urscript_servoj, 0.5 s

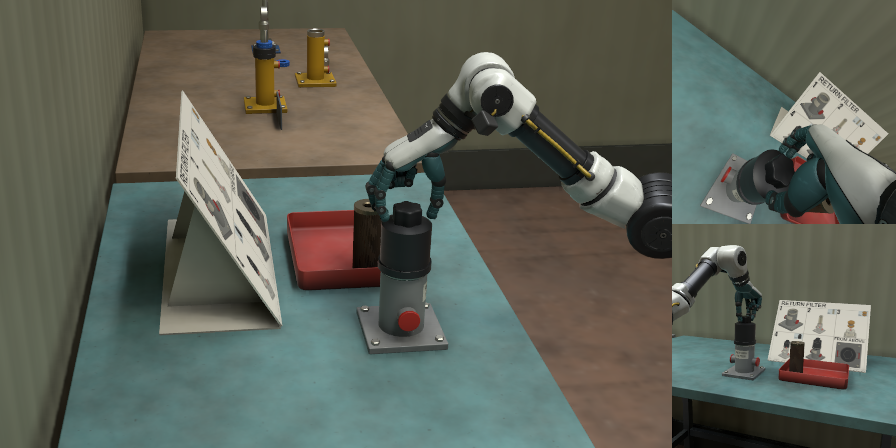R joints 39 14 92 16 -93 -3, 592 -309 211, 0 -1 -100, 100 8 0, 56, tips 15 11 124, 24 82 125, 7 82 125, -10 40 66, -21 40 59. Torso joints 382. Base. Camera 665 947 783, 2 -90 -43, -100 -4 2
servoj([0.6751, 0.2417, 1.6089, 0.2767, -1.6223, -0.0592])
rq_move(107)
set_thumb([0.015, 0.011, 0.124])
set_index([0.024, 0.082, 0.125])
set_middle([0.007, 0.082, 0.125])
set_ring([-0.010, 0.040, 0.066])
set_little([-0.021, 0.040, 0.059])
set_torso([0.382])
set_base([0.000, 0.000, 0.0000])

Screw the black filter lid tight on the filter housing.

servoj([0.9524, 0.3661, 1.1414, 0.8939, -1.8472, -1.0592])
rq_move(108)
set_index([0.024, 0.083, 0.125])
set_little([-0.021, 0.039, 0.060])
